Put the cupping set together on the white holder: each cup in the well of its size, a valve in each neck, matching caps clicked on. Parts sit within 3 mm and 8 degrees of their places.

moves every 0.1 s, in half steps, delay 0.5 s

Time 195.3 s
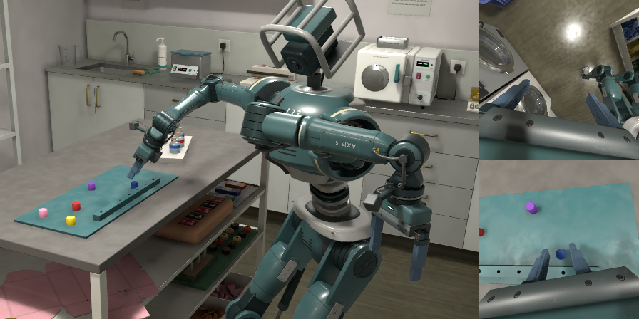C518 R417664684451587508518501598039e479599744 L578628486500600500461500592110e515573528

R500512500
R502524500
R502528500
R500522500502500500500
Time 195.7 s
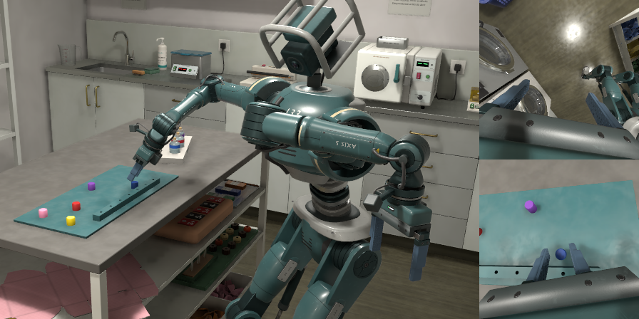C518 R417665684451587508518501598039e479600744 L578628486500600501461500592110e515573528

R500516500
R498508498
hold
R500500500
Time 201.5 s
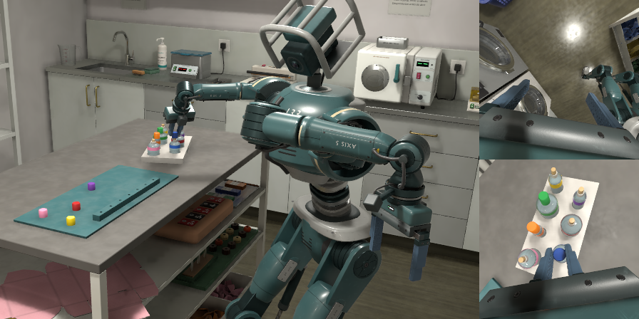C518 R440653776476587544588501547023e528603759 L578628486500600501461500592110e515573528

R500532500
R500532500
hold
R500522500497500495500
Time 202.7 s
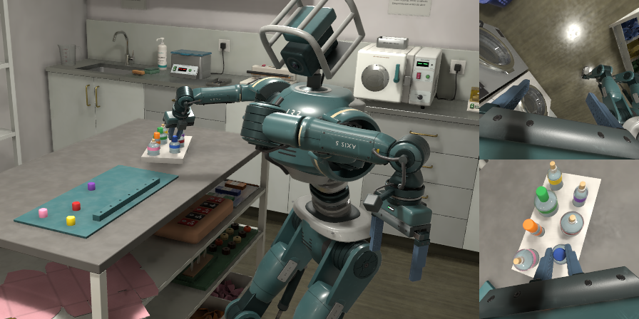C518 R440657776476586545588500547023e527604759 L578628487500600501461500592110e515573528

R502512500
R500510500
hold
hold
R500502500500500500516
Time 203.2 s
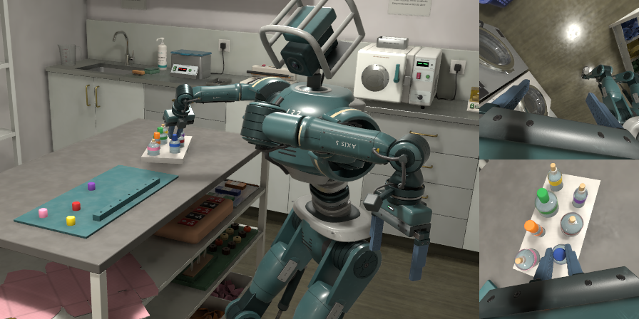C518 R440655776476586544588500547023e527603759 L578628486500600500461500592110e515573528

hold
R500502500
hold
hold
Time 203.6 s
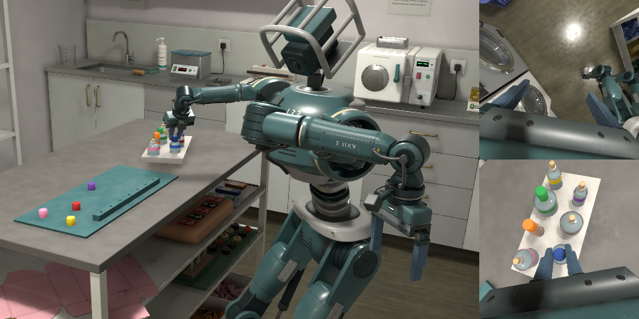C518 R440657776477586545588500547023e527603759 L578628486500600501461500592110e515573528

hold
R500484500
R497470495e498506500
R484468473498494500500
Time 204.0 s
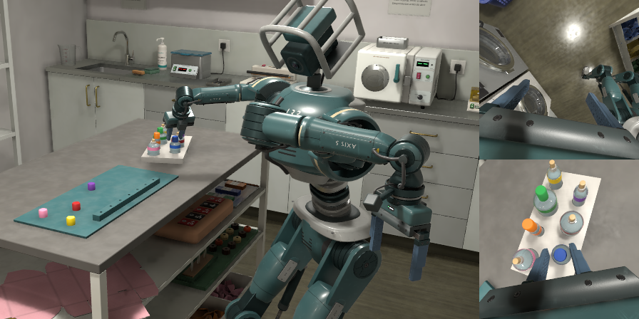C518 R440657776477586545588500547039e527603759 L578628486500600501461500592110e515573528

R466472446498486500500
R454482424500480500500
R446490412500478500500
R444496406500476500500
R444498406500476500500
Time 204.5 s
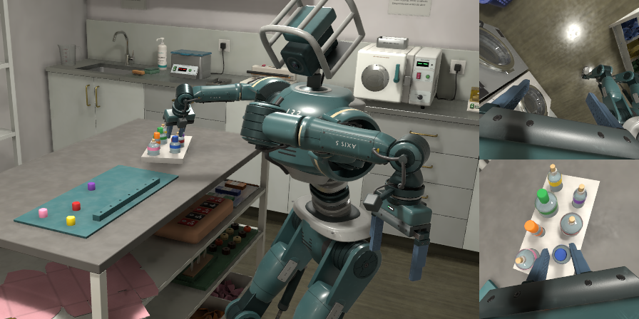C518 R440654775477586545588500547039e527604759 L578628486500600501461500592110e515573528

R443498405500476500500
R443498405500476500500
R444500406500476502500
R444500406500476502500
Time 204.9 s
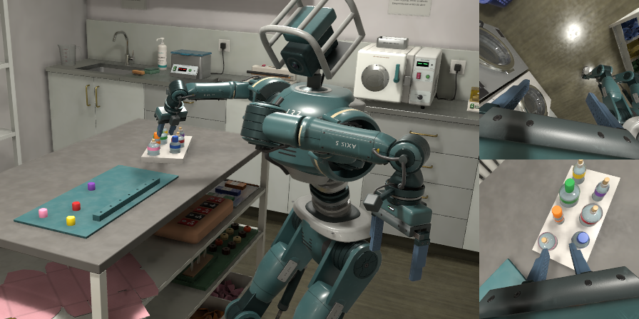C518 R431650761471587541582500558039e519602759 L578628486500600501461500592110e515573528

R444500406500476500500
R443500405500476500500
R444500406498474500500
R444500406498474500500e434488459 Le500500500
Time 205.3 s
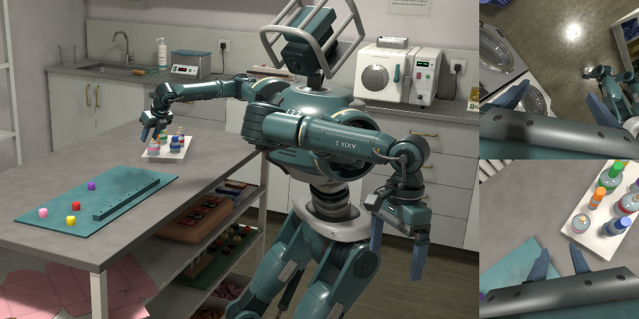C518 R419649740465587535570500571039e505600756 L578628486500600500461500592110e515573528

R446500406500476500500
R444500406500476502500
R448510406500476502500
R451516413500478500500
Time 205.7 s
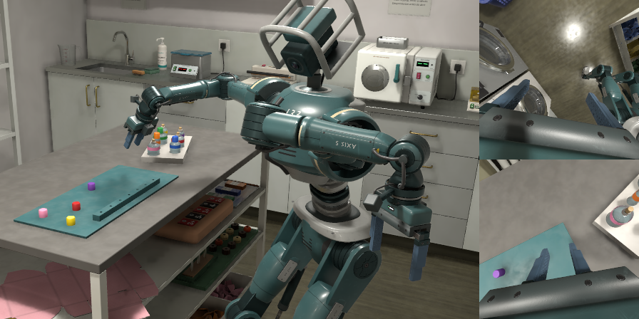C518 R407650720459586528556500583039e489598750 L578628486500600501461500592110e515573528

R458522424500480500500
R464526437500484502500
R472532451500488502500
R478538462500490500500
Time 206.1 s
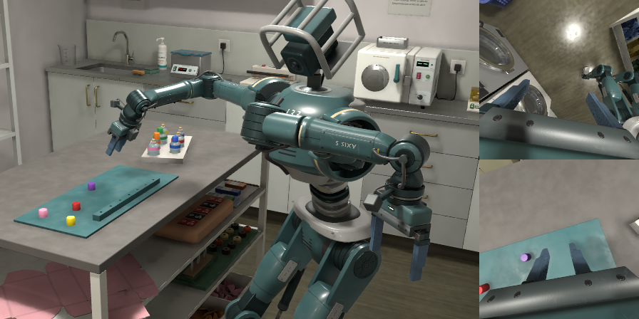C518 R396650700454587520540500592039e475596740 L578628486500600501461500592110e515573528

R485540477
R494538489500496500500e492506489
R499528496
R500516498
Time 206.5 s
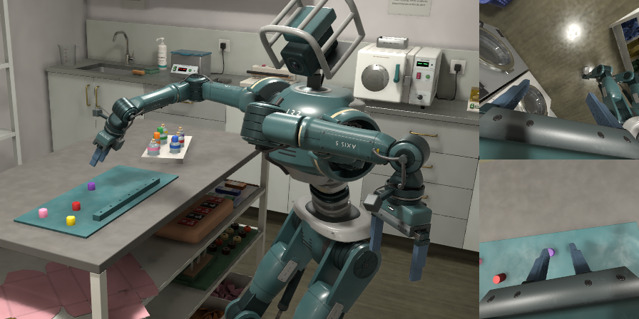C518 R386654683452587513526500596039e464597730 L578628486500600501461500592110e515573528

R500508500
R500504502
hold
hold
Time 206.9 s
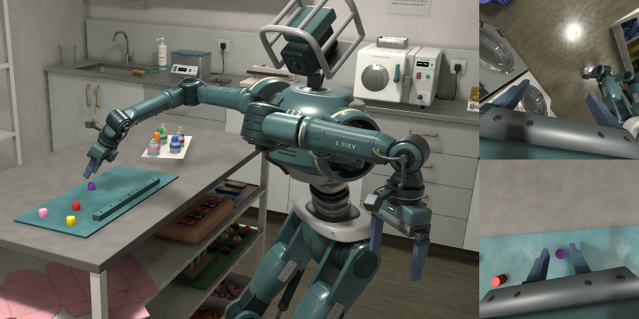C518 R383663678451587511522500598039e461599724 L578628486500600501461500592110e515573528

hold
R500512500
R500524500
R500528500
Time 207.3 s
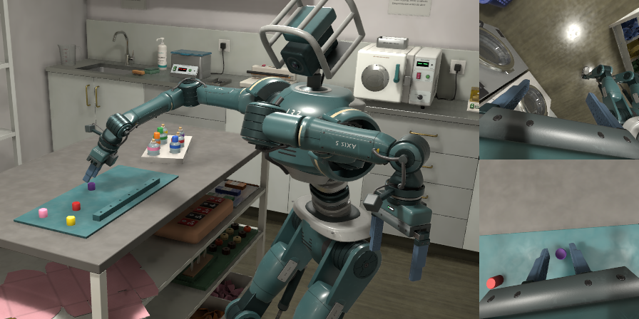C518 R383665677451587510521500598039e460600724 L578628486500600501461500592110e515573528

R500522500
R500516500
R500508498
R500504498
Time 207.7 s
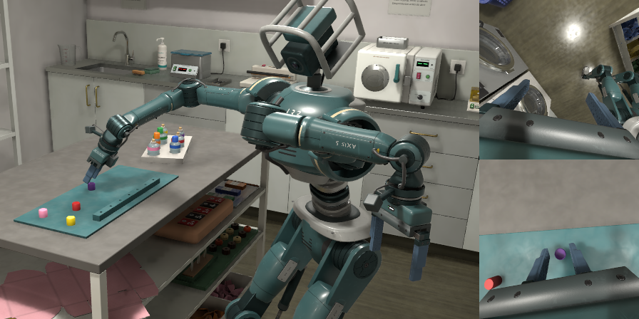C518 R383667678451587510521500598039e460600724 L578628486500600501461500592110e515573528

hold
hold
R500500500500500500461
hold
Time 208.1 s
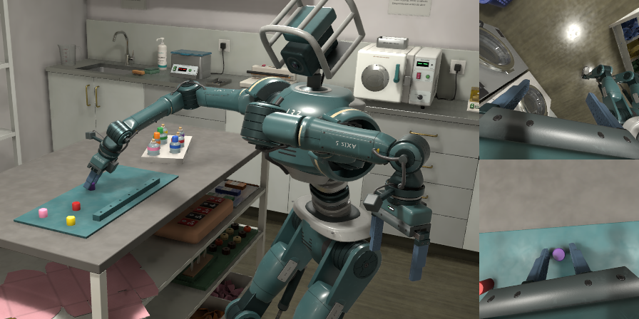C518 R383671678451587510521500598039e460602723 L578628486500600501461500592110e515573528

hold
hold
hold
hold
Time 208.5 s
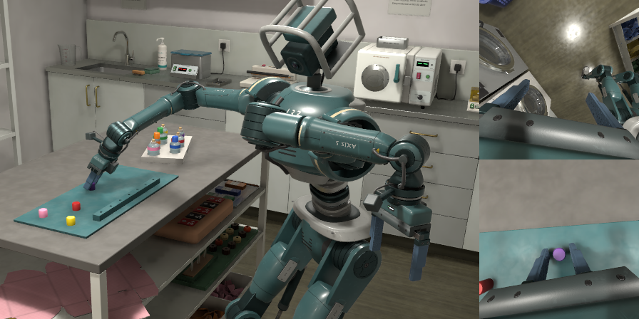C518 R383672677451587510521500598038e460602723 L578628486500600501461500592110e515573528

R500498500
R500488500
R500476500
R500462500
R500456500
R500470502
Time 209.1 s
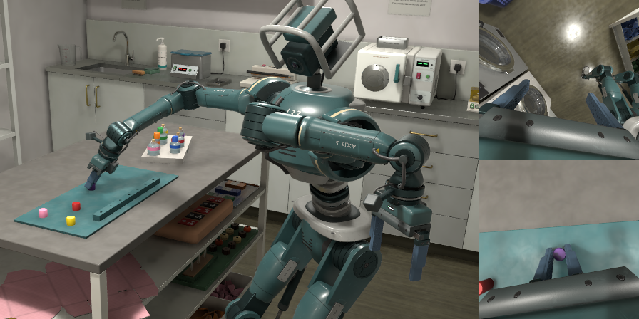C518 R383672677451587510521500598023e460602723 L578628486500600501461500592110e515573528

hold
R500500500
hold
R500498500
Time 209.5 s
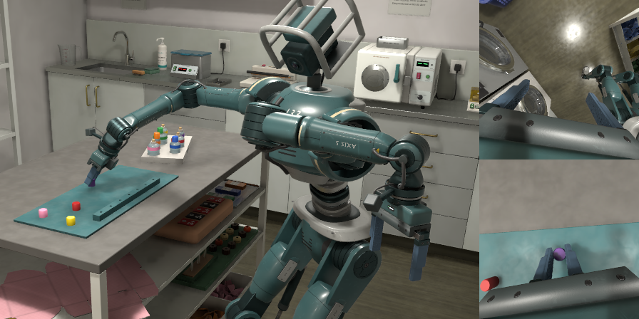C518 R383667677451587510521500598023e460600724 L578628486500600501461500592110e515573528

R502484502
R503464507
R509444520500504500500
R518432539500508500500
R530436564500514500500
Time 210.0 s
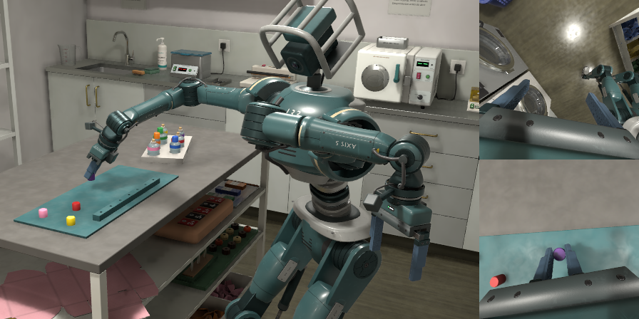C518 R383663677451587510521500598023e461599725 L578628486500600501461500592110e515573528

R539448585500516500500
R545464597500518500500
R546478601500520500500
R548490605500520498500
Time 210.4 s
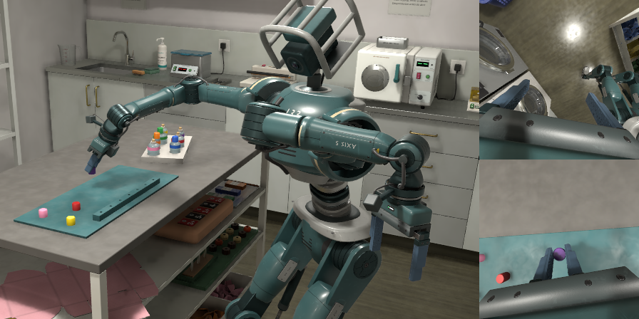C518 R384656679451587511522500598023e462597727 L578628486500600501461500592110e515573528

R548498605500520498500
R550500605500520500500
R550502605500520500500
R550502603500520500500
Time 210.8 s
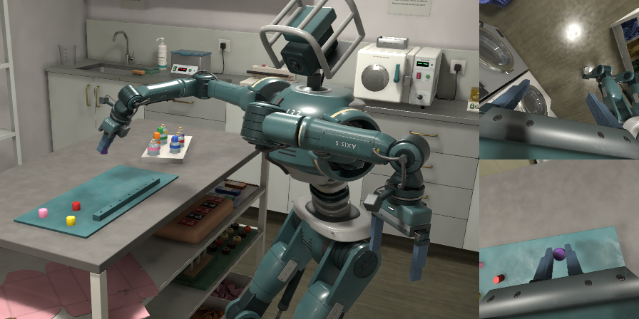C518 R392644696452586516533501594023e473596738 L578628486500600501461500592110e515573528

R548502603500520498500e566518527 Le500500500
R548500603500520498500
R548500603500520500500
R550502605500522500500
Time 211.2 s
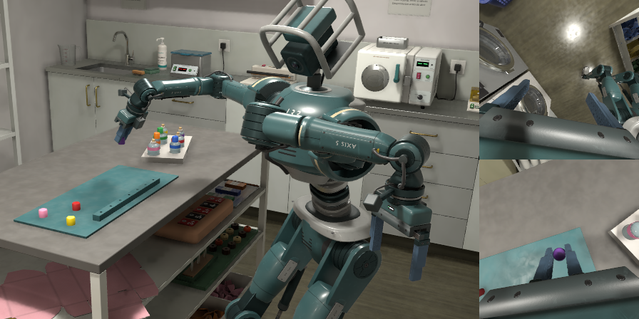C518 R402643718455586523546501589023e487598749 L578628486500600501461500592110e515573528

R550500605500522500500
R550500603502520500500
R550500603502520500500e550512506
R550502603500520500500e542516503
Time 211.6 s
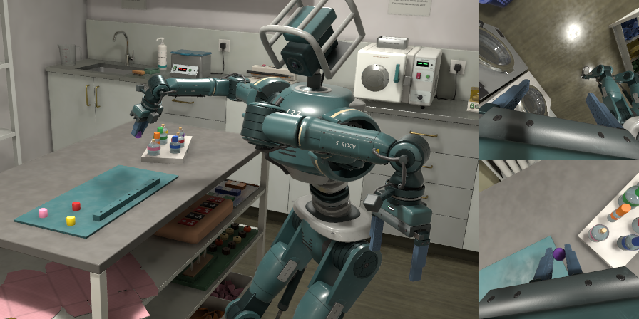C518 R412643741459587529559501581023e502601756 L578628486500600501461500592110e515573528

R550502603500520500500e534510502
R550502601500520500500e530504501
R549504599500520498500e524504500
R544508590502518500500e520506499
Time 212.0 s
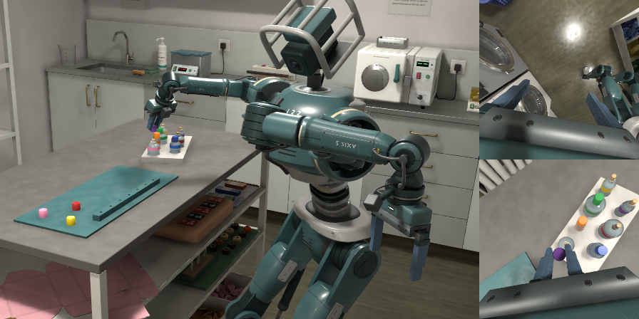C518 R423643763464586535571501571023e515603758 L578628486500600501461500592110e515573528

R538510579502514500500e512502500
R532514564500512500500e508504499
R524516549500510500500
R517518533502506500500
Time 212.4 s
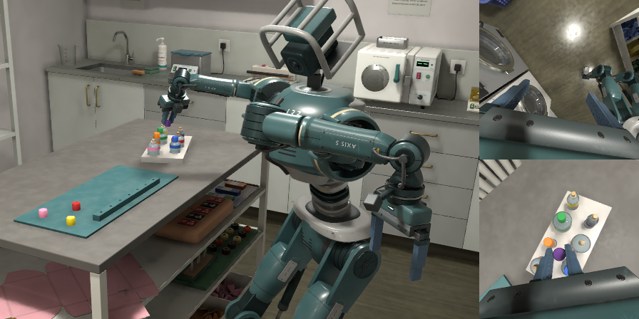C518 R433643785470587540580501559023e524605759 L578628486500600501461500592110e515573528

R509518520502504500500
R505518509
R502514502
R500508500
